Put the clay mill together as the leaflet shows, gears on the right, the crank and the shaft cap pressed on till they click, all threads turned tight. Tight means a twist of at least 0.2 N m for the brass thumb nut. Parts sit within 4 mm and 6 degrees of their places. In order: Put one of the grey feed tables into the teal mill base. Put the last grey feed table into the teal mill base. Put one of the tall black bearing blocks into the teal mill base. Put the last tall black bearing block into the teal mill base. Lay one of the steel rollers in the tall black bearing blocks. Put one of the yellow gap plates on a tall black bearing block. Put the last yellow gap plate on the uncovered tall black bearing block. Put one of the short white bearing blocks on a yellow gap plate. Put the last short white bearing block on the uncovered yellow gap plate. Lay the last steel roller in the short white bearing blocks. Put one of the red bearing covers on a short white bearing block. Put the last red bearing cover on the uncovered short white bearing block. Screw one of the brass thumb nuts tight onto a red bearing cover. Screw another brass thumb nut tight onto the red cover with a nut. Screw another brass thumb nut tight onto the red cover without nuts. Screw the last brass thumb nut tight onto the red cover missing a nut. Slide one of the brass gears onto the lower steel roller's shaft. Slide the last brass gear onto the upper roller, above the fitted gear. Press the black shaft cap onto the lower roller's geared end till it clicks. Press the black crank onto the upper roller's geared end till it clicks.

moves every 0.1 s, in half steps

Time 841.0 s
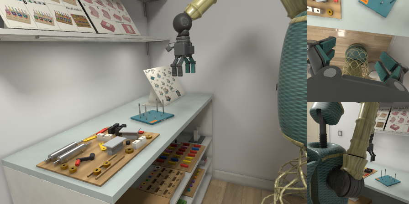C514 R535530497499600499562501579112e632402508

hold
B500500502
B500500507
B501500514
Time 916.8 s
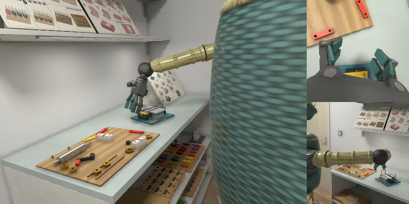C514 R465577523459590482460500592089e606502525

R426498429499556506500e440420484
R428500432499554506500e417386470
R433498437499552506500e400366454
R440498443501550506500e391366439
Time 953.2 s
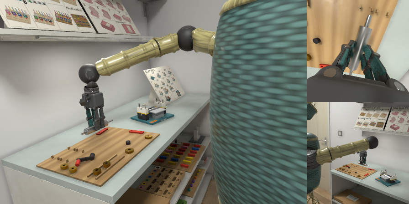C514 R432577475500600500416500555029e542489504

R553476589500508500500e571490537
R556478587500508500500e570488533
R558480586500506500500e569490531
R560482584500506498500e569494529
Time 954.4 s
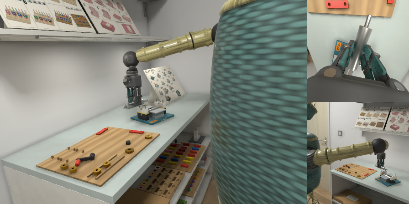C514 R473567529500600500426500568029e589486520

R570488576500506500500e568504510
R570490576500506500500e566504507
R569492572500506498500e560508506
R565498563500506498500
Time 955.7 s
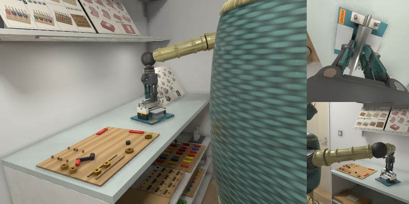C514 R494570550500600500431500573029e608489523

R497506495
R499510496
R499512496
R499514498
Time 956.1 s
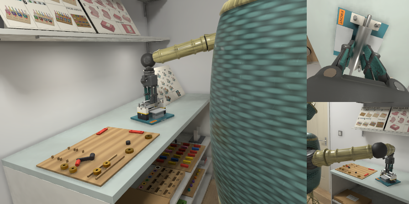C514 R494572550500600500431500573029e608489523

R500518498e499516504
R500520498
R500520500
R500514500
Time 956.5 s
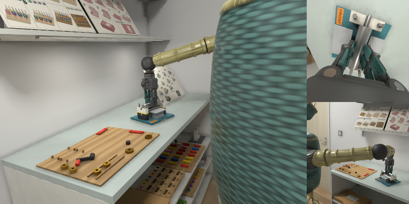C514 R494577550500600500431500573029e607492523

R499506498
hold
hold
hold
R500500498498500500511
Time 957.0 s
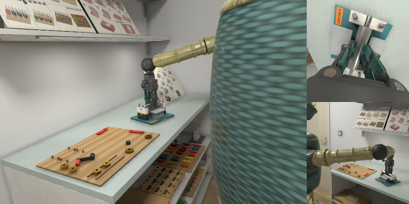C514 R494578549500600500431500573029e607493524

hold
hold
hold
R500490500
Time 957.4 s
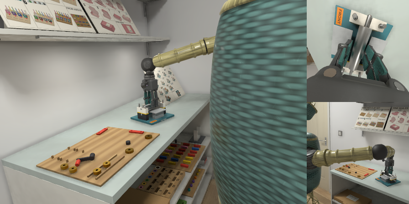C514 R494578549500600499431500573040e607493524

R500472500
R497454493502498500500
R496442483502496500503e505476495
R488452464500494500510e499482496
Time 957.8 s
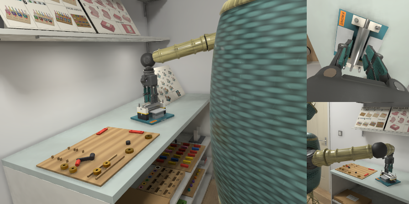C514 R493569548500600500430500571040e608489523

R479482442498490500500e488490497
R473510422500486500508e478496499
R471522413500484500500e478498499
R472524409500482500508e471502499
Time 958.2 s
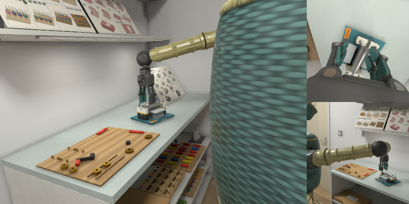C514 R488569533500600500424500565058e605487522

R470526409500482500500e465506500
R468528408498484500509e461504499
R470528409498484500500e457506498
R469528406500482500508e456502496
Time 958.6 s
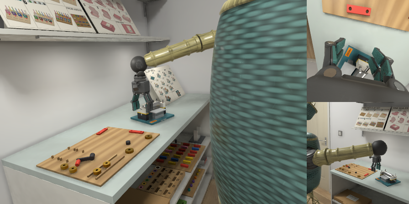C514 R481575513500600500416500554076e597488522

R468526408500482500500e452504495
R471526413500484500507e452508495
R475530422498486500500e456512496
R481534442498490500500
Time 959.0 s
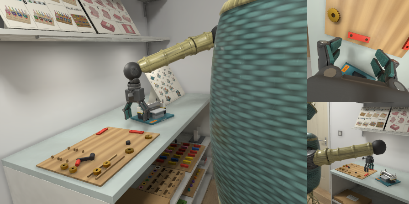C514 R475581495500600500410500544091e586489521

R489536469
R496528489500498502500
hold
hold
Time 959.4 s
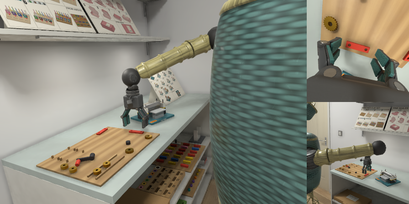C514 R474587491500600500409500541091e583491521

hold
R498500500
hold
R500502500
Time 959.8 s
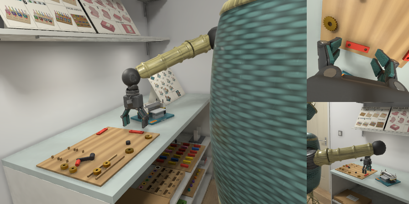C514 R473587491500600500409500541091e583491521

R500514498
R500528498e497520503
R500532498
R500528498
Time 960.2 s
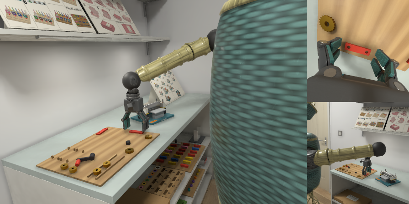C514 R474592491500600500409500541091e582494521

R499516498
R498508500
hold
R500502500
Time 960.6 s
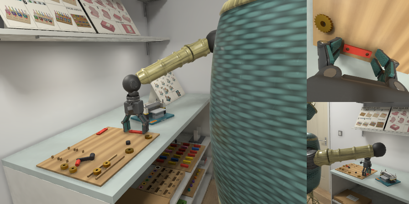C514 R473594491500600500409500541091e581495521

R500500498500500500460
R499498498500500500460
R498498500500500500460
R500500500500500500460
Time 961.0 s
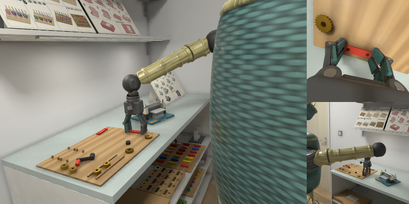C514 R473594490500600500409500541075e581495521

R500502500500500500490
R500500498500500500490
R500500498500500500490
hold
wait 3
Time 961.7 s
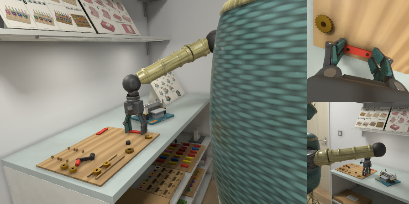C514 R473594490500600500409500541075e581495521

R499484504
R501466513500504500500
R504452534500510500500e522482501
R506450555500514500500e530486503
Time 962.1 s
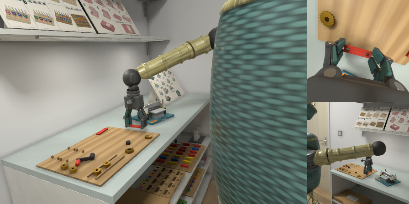C514 R474587495500600500411500546075e584492521

R507450574500518500500e532488503
R509450582500520498500
R509448584500520500500
R508448586500520500500
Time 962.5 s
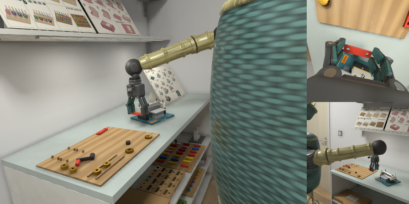C514 R476576513500600499419500558075e591488521

R508450586502520500500e523486499
R507450584502520499500e516492500
R509456576500520498500
R508466563500516500500
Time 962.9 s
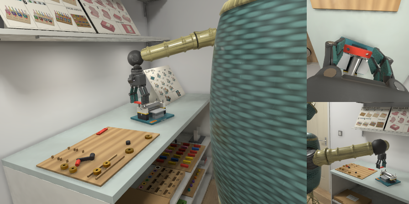C514 R478566531500600499428501570075e595486521

R504490542502510500500
R501508523502506500500
R500512508
hold
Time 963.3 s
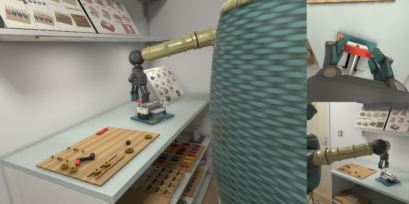C514 R479567535500600500431500572075e595486521

hold
R499500498
hold
hold
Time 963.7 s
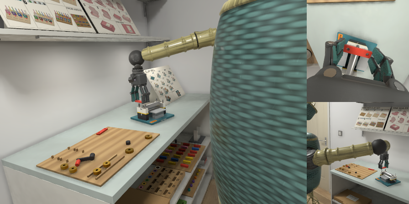C514 R479567535500600500431500572075e595486521

R499498498
hold
R499500498
hold
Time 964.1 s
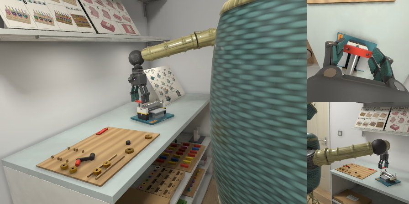C514 R478567535500600500431500572075e595486521

hold
hold
R503502503
R508504508
R510506511
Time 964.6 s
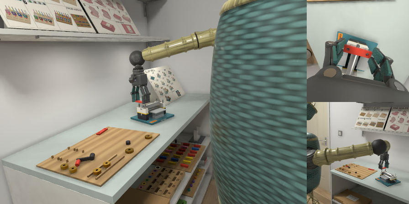C514 R480568536500600500431500572075e596486521

R508506508
R503510503
R500512500
R500514500e503512503
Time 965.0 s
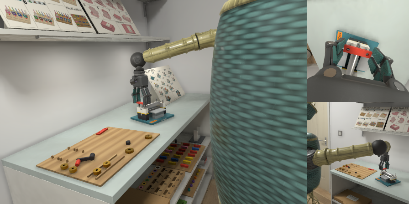C514 R480570537500600500431500572075e596487522

R502512500
R502510500
hold
R499498498
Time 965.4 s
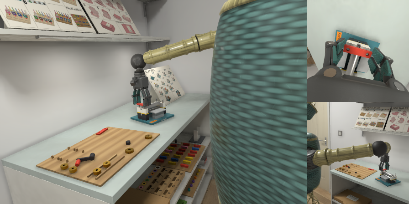C514 R481572537500600500431500572075e597489522

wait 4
R500498500
hold
hold
hold
R500508498
